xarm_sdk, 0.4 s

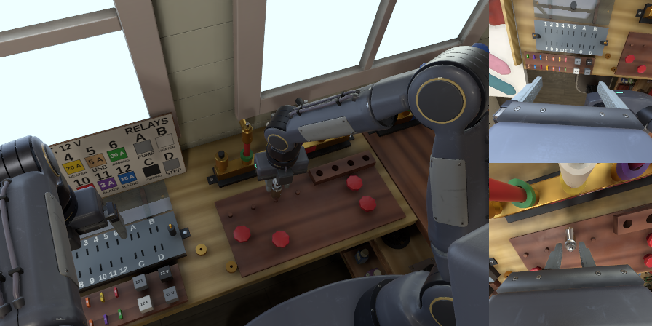R 435 -48 56, 0 0 -100, -16 -99 0, 32. L 337 350 278, 0 0 -100, 0 -100 0, 110. Base. Camera 38 193 884, 49 -19 -85, -35 -94 1
right.set_servo_cartesian([435.1, -47.7, 55.6, 179.8, 0.0, -9.0])
right.set_gripper_position(249)
left.set_servo_cartesian([337.0, 350.1, 277.7, 180.0, 0.1, 0.0])
left.set_gripper_position(850)
base.move(0.0, 0.0, 0.0)

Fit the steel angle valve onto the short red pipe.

right.set_servo_cartesian([434.9, -47.7, 55.2, 180.0, 0.1, -9.0])
right.set_gripper_position(48)
left.set_servo_cartesian([337.0, 350.1, 277.7, 180.0, 0.0, 0.0])
base.move(-0.2, 0.1, 0.0)
